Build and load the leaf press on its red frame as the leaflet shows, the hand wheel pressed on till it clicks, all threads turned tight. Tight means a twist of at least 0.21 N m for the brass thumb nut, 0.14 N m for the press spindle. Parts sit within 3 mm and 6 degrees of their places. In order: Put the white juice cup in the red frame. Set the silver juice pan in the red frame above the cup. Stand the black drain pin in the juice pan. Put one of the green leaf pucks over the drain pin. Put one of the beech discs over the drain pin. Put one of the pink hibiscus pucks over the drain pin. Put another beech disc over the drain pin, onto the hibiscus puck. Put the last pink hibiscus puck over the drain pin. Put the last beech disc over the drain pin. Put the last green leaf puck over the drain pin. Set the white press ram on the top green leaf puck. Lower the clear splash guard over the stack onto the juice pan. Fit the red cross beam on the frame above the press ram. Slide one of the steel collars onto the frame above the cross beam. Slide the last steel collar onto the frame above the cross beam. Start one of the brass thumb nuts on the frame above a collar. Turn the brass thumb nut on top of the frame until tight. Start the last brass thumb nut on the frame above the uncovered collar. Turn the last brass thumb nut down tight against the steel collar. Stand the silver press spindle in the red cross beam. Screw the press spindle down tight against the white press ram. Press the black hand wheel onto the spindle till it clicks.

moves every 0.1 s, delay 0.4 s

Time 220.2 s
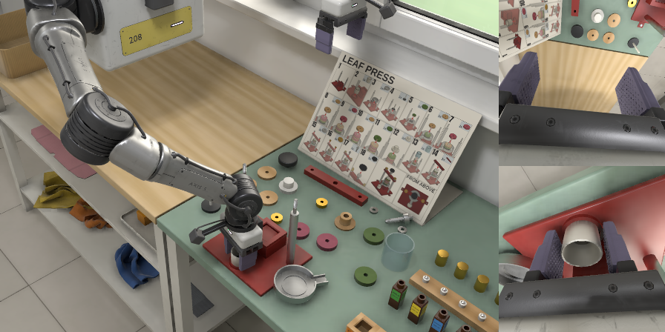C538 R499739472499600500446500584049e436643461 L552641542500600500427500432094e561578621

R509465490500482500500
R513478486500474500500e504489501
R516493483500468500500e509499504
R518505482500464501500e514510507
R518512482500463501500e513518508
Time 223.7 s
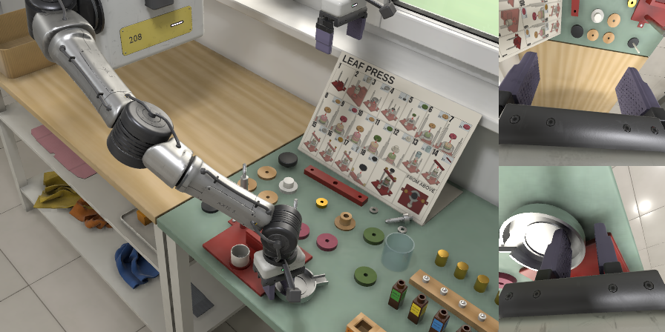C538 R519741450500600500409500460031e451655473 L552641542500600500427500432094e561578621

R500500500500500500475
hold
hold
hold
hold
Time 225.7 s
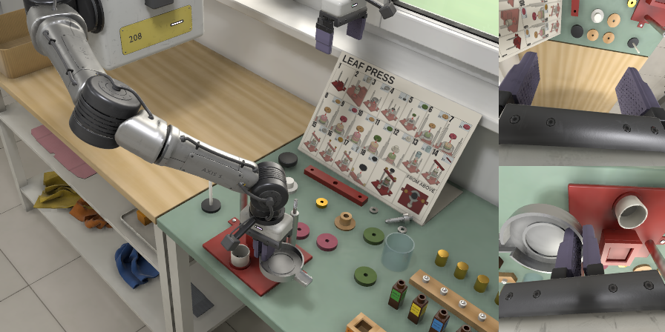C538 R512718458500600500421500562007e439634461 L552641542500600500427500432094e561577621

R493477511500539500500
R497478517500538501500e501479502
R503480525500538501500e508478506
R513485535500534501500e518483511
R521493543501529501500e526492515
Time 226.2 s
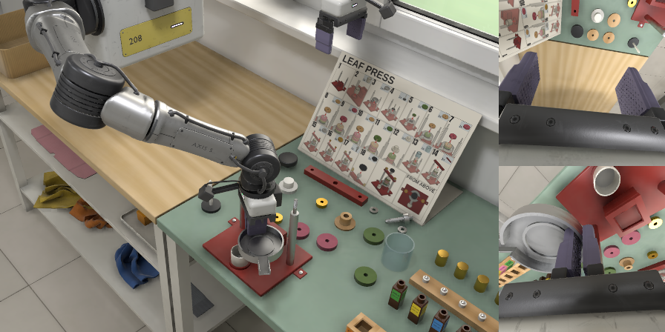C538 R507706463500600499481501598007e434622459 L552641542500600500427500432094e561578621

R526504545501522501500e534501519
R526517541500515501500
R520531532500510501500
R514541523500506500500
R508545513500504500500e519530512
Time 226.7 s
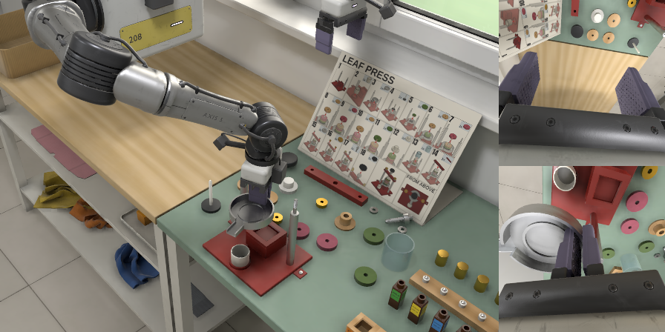C538 R510697478498600501544501590007e440614463 L552641542500600500427500432094e561577621

R505544507e515528510
R503536503
R501526502
R500513500
R500505499
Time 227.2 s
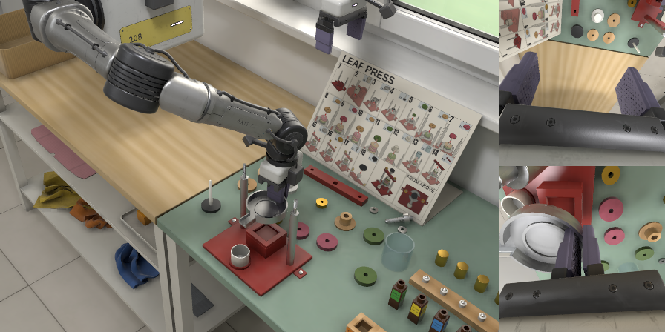C538 R520714493496600502559501580007e455625472 L552641542500600500427500432094e561577621

hold
hold
R500502500500501500500
R500504500
R499507499
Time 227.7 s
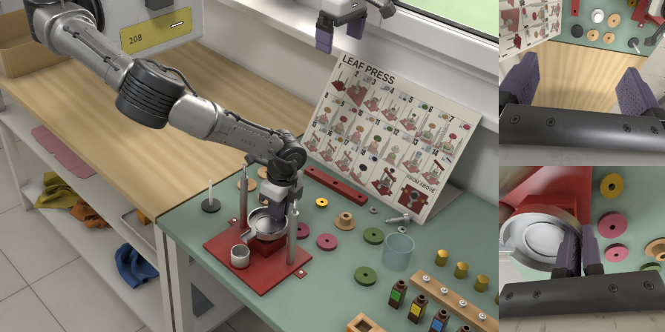C538 R521726494497600502560501580007e458633474 L552641542500600500427500432094e561578621

R499508499
R500507500
R500505500
Re498506499
hold
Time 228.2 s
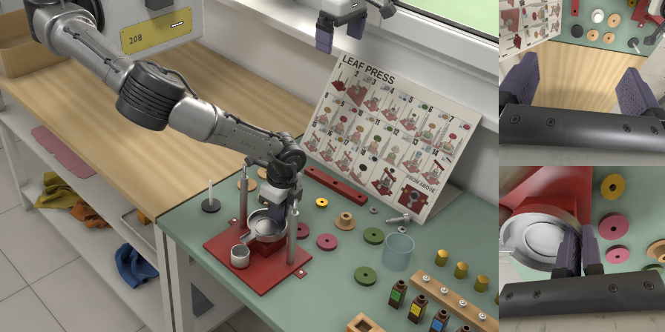C538 R521728494497600502560501580007e458635474 L552641542500600500427500432094e561578621

hold
hold
R500501500500500500517
hold
hold
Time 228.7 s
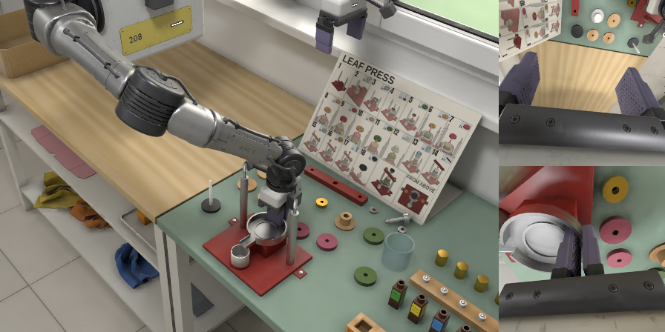C538 R521730494497600502560501580007e457638474 L552641542500600500427500432094e561577621

hold
hold
hold
R499499499
R499493501
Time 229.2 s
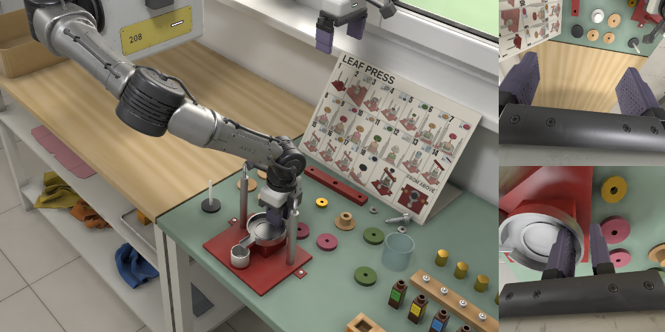C538 R521730494497600502560501580024e458638474 L552641542500600500427500432094e561578621

R500485505
R501475516500498500500
R501470528500497500500e505476503
R498471541500495499500e510475508
R492476548500493499500e511478510
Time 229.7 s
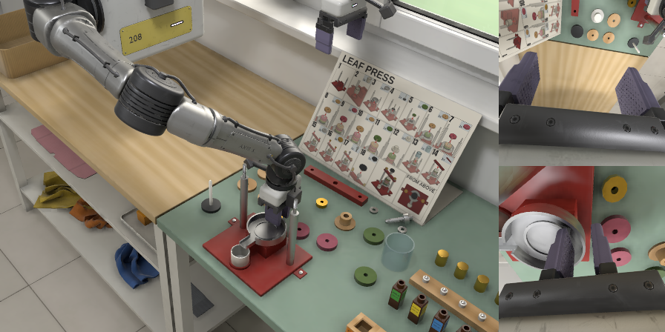C538 R520728494497600502560501580024e457637474 L552641542500600500427500432094e561578621

R478485544500491499500e504479505
R463494535500490500500
R450502520500489500500
R444508508500489499500
R441512500500490499500
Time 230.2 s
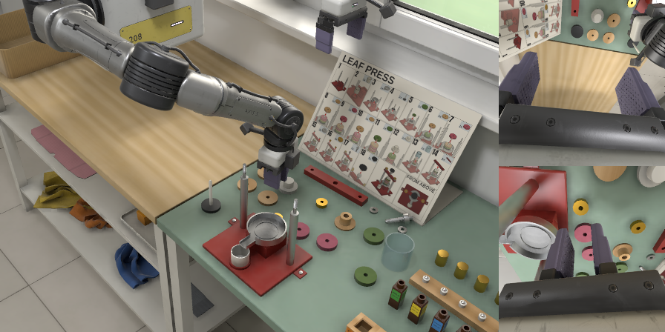C538 R519714513498600501553500585024e460625476 L552641542500600500427500432094e561577621

R444513497500490499500e469513475
R456511497500492500500e469522476
R470508498500495500500e474523482
R486504499e486514491
hold
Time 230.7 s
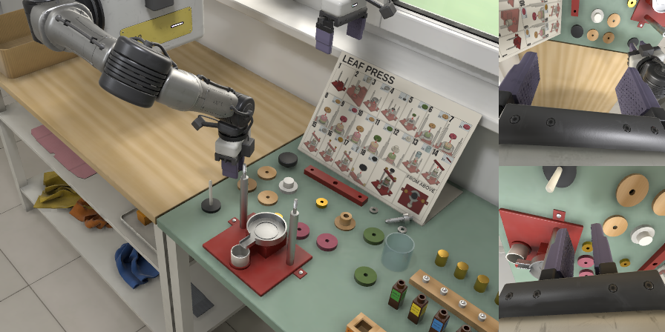C538 R491717520500600500536500593024e453620471 L552641542500600500427500432094e561578621

hold
hold
R500500500
hold
R500502500
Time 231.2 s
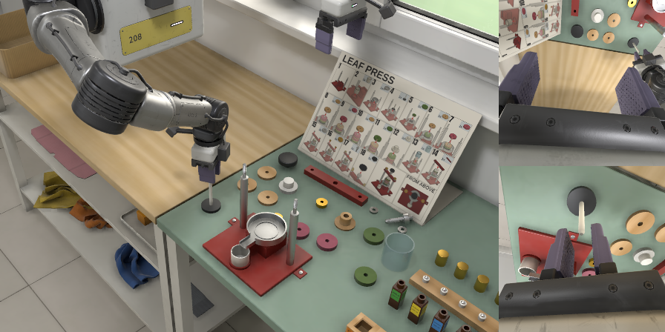C538 R480720520500600500530500595024e442628463 L552641542500600500427500432094e561578621

R500505500
R500510500
R500516500
R499521500
R499523500e495526499
R500523500e493529499
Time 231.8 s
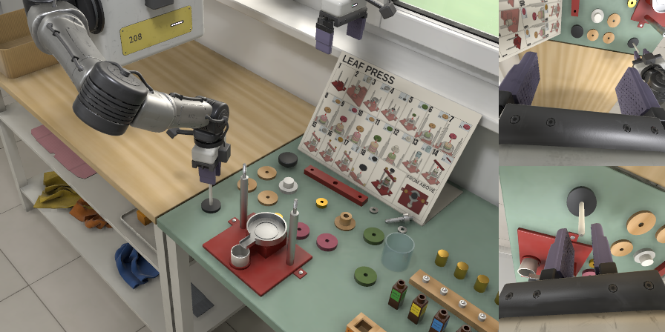C538 R481721520500600500530500595024e443629463 L552641542500600500427500432094e561577621

R500522500e496524501
R500517500
R500511500
R500505499
R500502500
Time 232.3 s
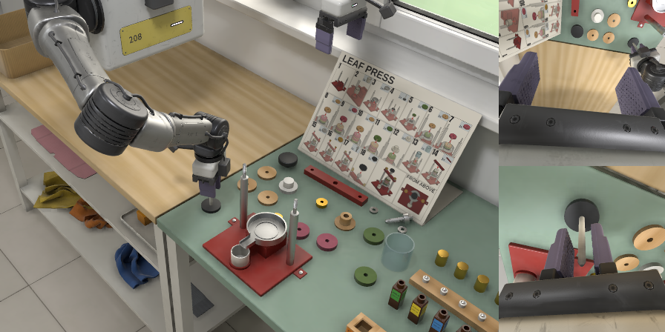C538 R480732520500600500530500595024e442640463 L552641542500600500427500432094e561577621

hold
hold
hold
R500500500500500500476
hold
hold
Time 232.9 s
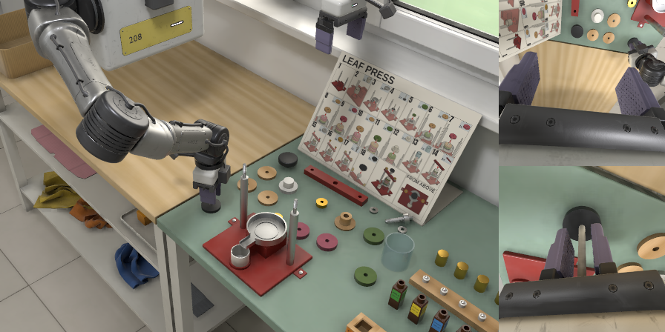C538 R480737520500600500530500595024e442645464 L552641542500600500427500432094e561578621

hold
hold
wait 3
R500496498500499500500
R501489494500497500500
R502478484500492500500
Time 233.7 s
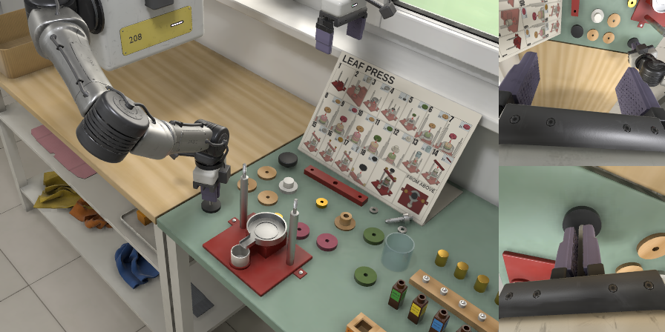C538 R480737520500600500530500595007e442645464 L552641542500600500427500432094e561578621

R504467472500486500500
R506460462500481500500e476463485
R507457456500478500500e469467485 Le500499501
R508457454500476500500
R511457453500474500500
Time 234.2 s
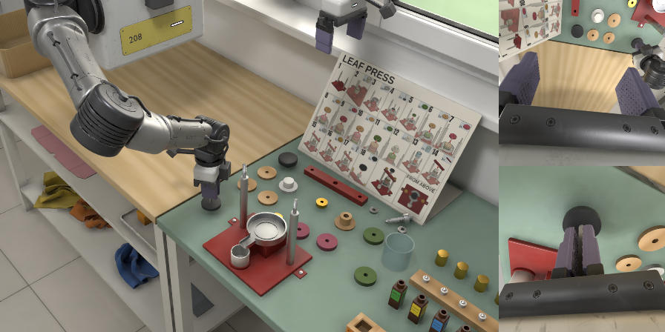C538 R481730515500600500522500598007e440640462 L552641542500600500427500432094e561578621

R519461455500472501500
R530469462499469501500
R542483476499470500500
R551501493500473499500
R550519504500479500500e543520517
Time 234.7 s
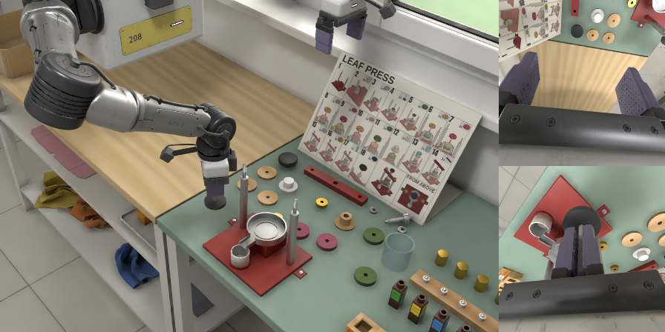C538 R486707491500600500479500598007e426621456 L552641542500600500427500432094e561577621

R541533509500485500500e542526519
R528535508499490499500e530525515
R514530505499494499500e518522510
R506519502e508513505
R501509501e503505502
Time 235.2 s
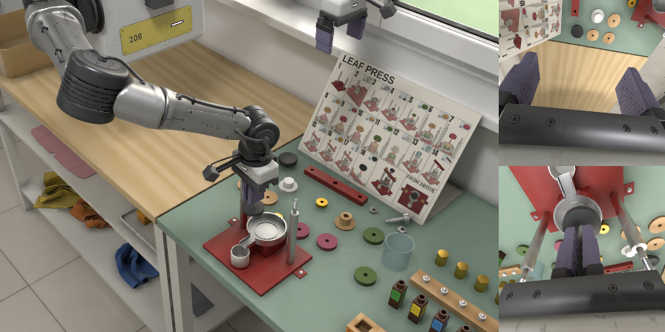C538 R508706484499600501438499578007e437622460 L552641542500600500427500432094e561577621

hold
hold
hold
R500502501
R500503500
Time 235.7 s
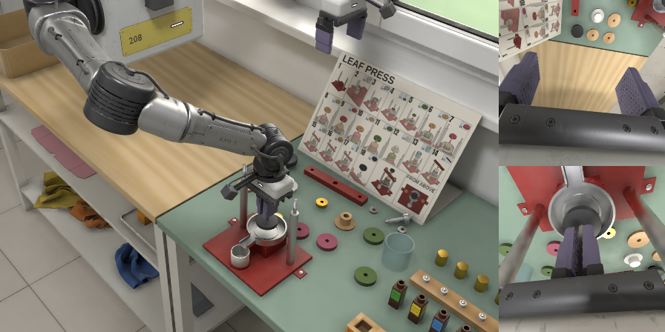C538 R514716486500600500432500573007e446630465 L552641542500600500427500432094e561578621

R501506500
R501508500
R500508500
R500508500
R500508500
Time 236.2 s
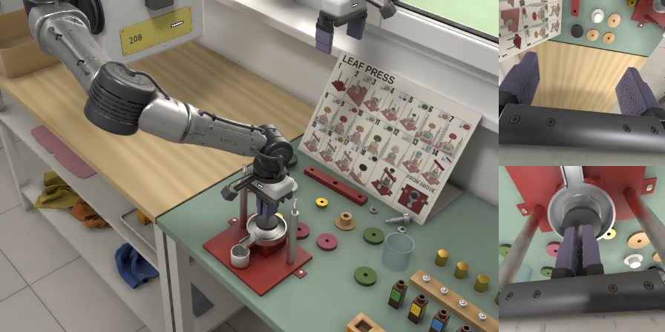C538 R514717486500600500432500573007e446631465 L552641542500600500427500432094e561578621

R500508500
R500505500
R500504500
hold
hold
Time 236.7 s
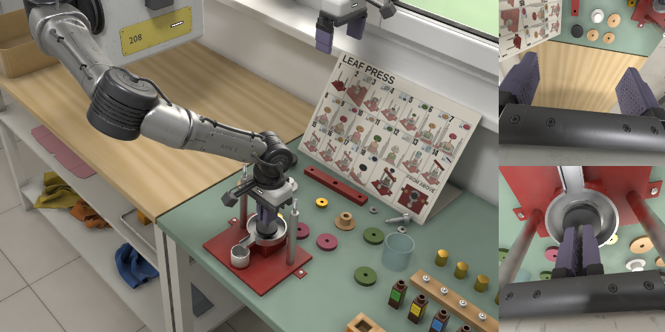C538 R514722486500600500432500573007e447634466 L552641542500600500427500432094e561578621

R500500500
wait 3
R500500500500500500540 L503500495502494502465e503505494
R500499500500500500540 L506501490503487504500e506510487
R500492500500500500540 L510504482505478507500e508517478
R499482499500500500540 L513507475506470509500e508520472
R495470495500500500540 L515515471506466512500e507520469
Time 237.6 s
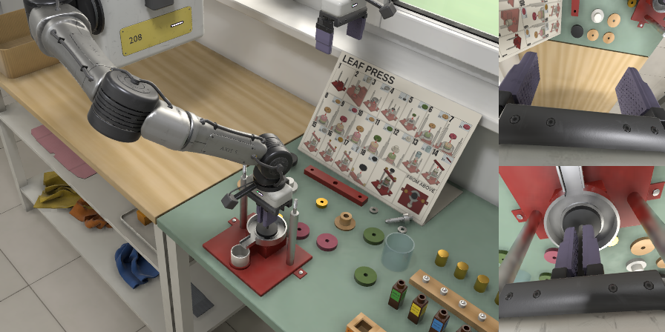C538 R514723486500600500432500573007e447635466 L552641542500600500427500432094e561578621

R490460489500500500540 L515521470505465513500e508524472
R481459480500500500533 L515530470503465513500e510533476
R472462471 L514538469501465513500
R464465464 L514545469499466513500
R461467461e451479484 L515549469497466512500e511544487
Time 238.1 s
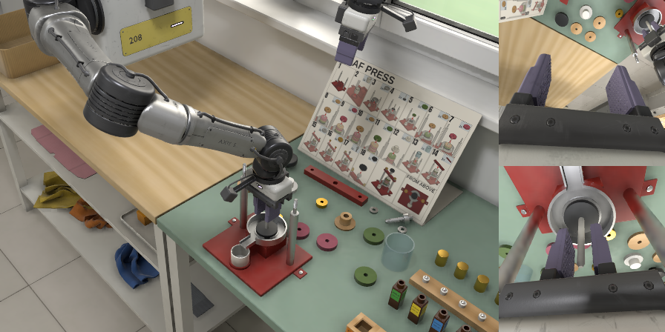C538 R514716485500600500432500573027e445630464 L558644531484599506462500407063e565586609

R460470459e451481487 L516552470496467512500
R461473460e452485490 L516553470495468511500
R468479468501500501500e462489494 L515552470493469510500
R478485478 L515552471492470508500e503544494
R489492490e490497499 L515552475493473507500e501547496
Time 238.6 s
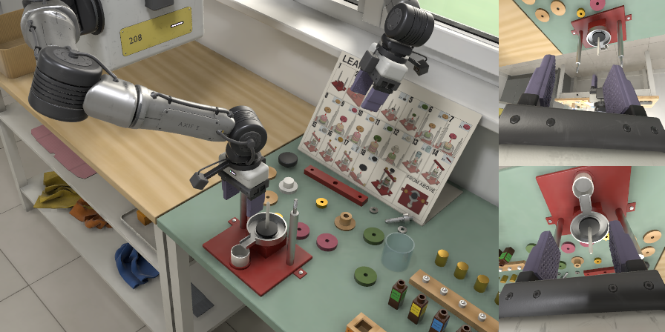C538 R498696470500600500432501573060e424617456 L565664515461591490525500403059e569605598

Re495500500 L514552479493477505500e497544494
R500500500 L511552482493481504500e495539494
L509550486494485502500
L506549490496489501500
L504548492497492501500
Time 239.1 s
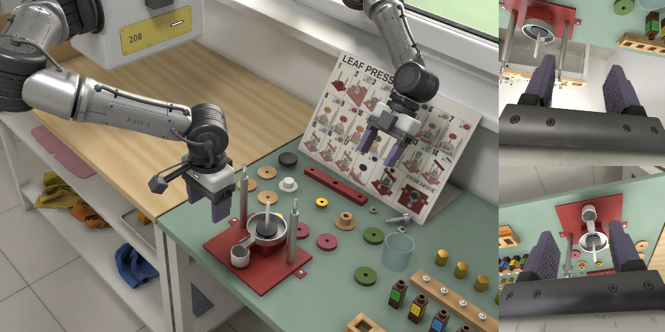C538 R484685455500600501432499573060e407611453 L573692500459581458572501431059e571629594

L503546495498495500500
L502543496498497500500
L501533498
L501522499499499499500
L501510500
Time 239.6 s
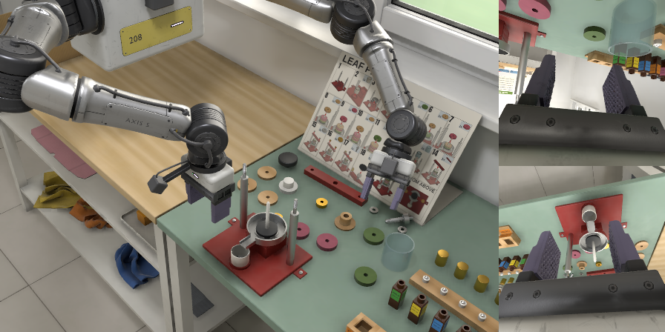C538 R484685455500600501432499573060e407612453 L577719493467575443587501451059e567649589

hold
hold
hold
L500503499
L499507499
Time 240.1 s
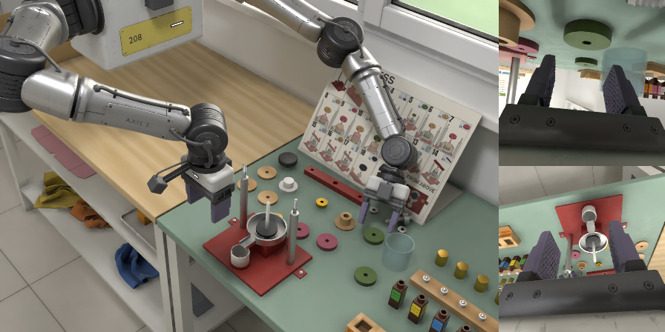C538 R484685455500600501432499573060e407612453 L578734492469574440589500454059e561662585

L498513498
L499516498
L500513499
L500509500
hold
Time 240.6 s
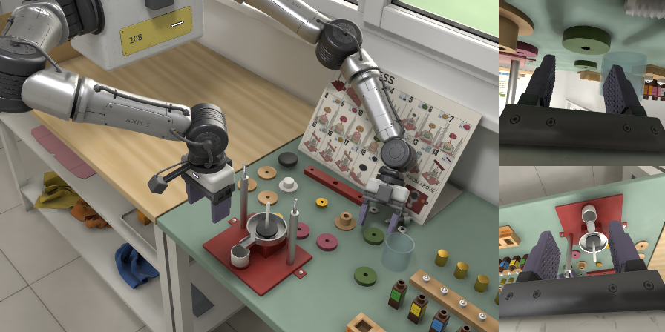C538 R484685455500600501432499573060e407612453 L578736491469574440589500454059e560663584

L500501500
hold
hold
L500500500500500500497
L500500500500500500496
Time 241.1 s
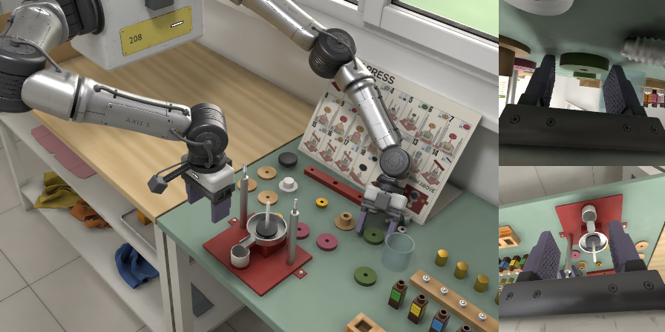C538 R484685455500600501432499573060e407612453 L578741491469574440589500454059e556667581

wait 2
L500500500500500500497
hold
L500500500500500500497
hold
L500500500500500500497
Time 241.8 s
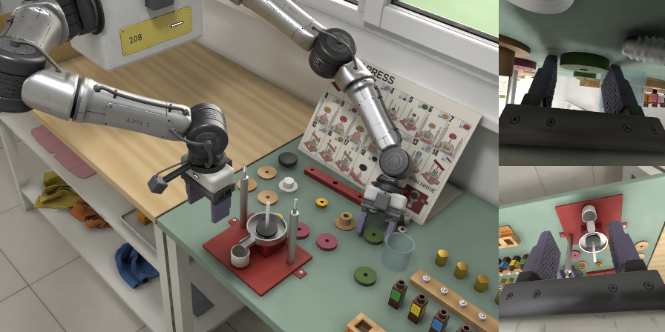C538 R484685455500600501432499573060e407612453 L578741491469574440589500454055e556667581

hold
L500499500
L500493500
L500484500
L500471500
L500461500
L498454500500501500500
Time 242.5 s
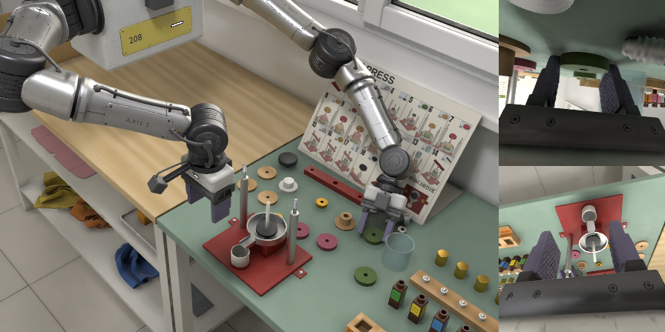C538 R484685455500600501432499573060e407612453 L578741491469574440589500454049e556667581

L495452499
L490450499500502501500
L484451498500504501500
L473458496500507500500
L461466494500509500500
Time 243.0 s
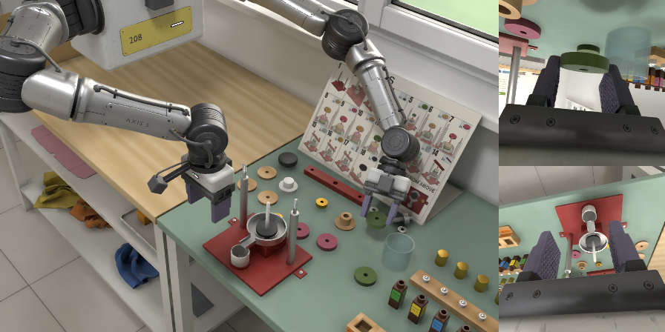C538 R484685455500600501432499573060e407612453 L577725491469574440589499454049e564655588

L449478493500512500500e500480493
L442488493500513500500e497484487
L438494492500514501500
L438497493500514501500
L439499493500514500500
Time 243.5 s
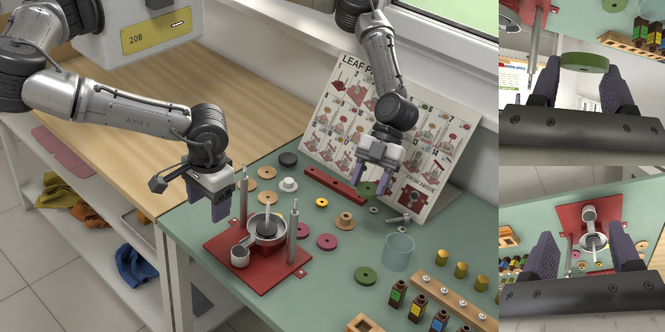C538 R484685455500600501432499573060e407612453 L565702490464574443584499446049e570640592

L442502493500513500500
L446506493500513500500
L452509494500511500500e487505478
L465510496500508501500e489505482
L480510498500505501500e493505490
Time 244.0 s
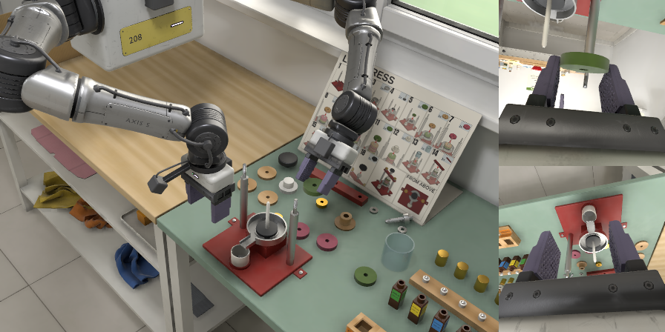C538 R484686455500600501432499573060e407612453 L534698486451574454568500427049e567635583

L493506500e497505496
L498501500
L500500500
hold
hold
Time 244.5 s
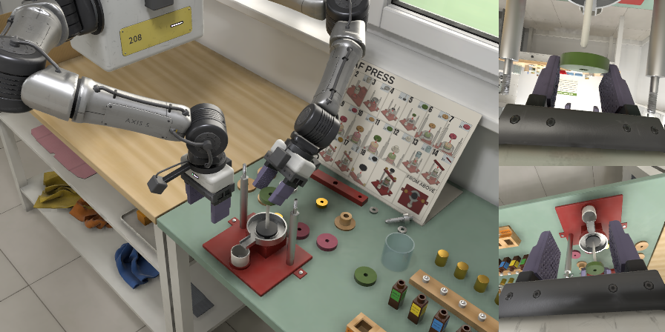C538 R484686455500600501432499573060e407612453 L512703484443573463555500416049e561638573

L500502500
L500504500501500499500
L500508500
L500512500
L500519500
L500524500
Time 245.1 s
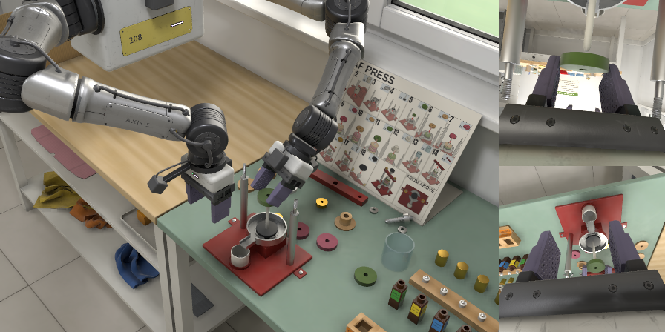C538 R484685455500600501432499573060e407612453 L511703484443573463554500416049e560638573

L500528500
L500529500
L500528500
L500524500
L500517500
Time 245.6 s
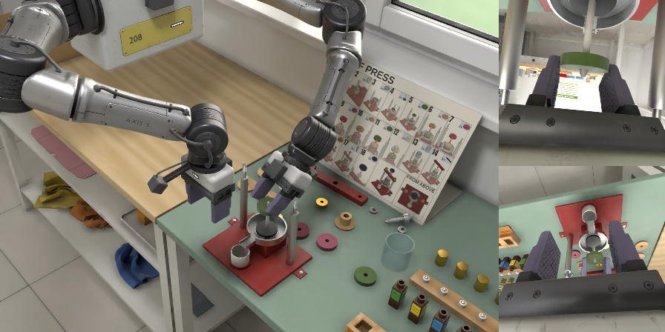C538 R484685455500600501432499573060e407612453 L511711484444574464554500416049e559644572

L501509500
L501504500
hold
hold
L500500500
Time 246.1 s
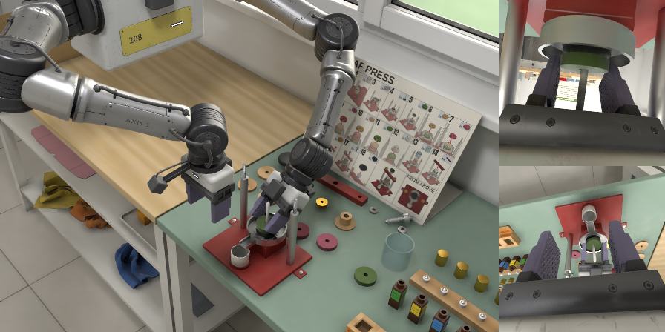C538 R484685455500600501432499573060e407612453 L511725484444574464554500416049e556654571

hold
hold
hold
L500500500500500500505
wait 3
L500497500
L501490501500500499500
L503480504501500498500
